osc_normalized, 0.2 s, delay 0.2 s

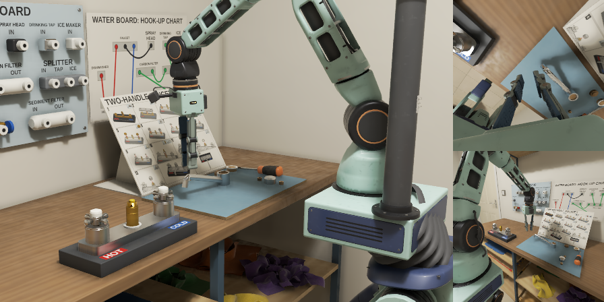R 488 48 130, -3 -3 -100, 86 -51 -1, 28. Base. Camera -403 1182 467, 55 -81 -21, -82 -57 1

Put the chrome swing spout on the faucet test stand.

[0.069, -0.285, -0.038, -0.010, 0.006, 0.258, 0.60, 0.000, 0.000, 0.000]
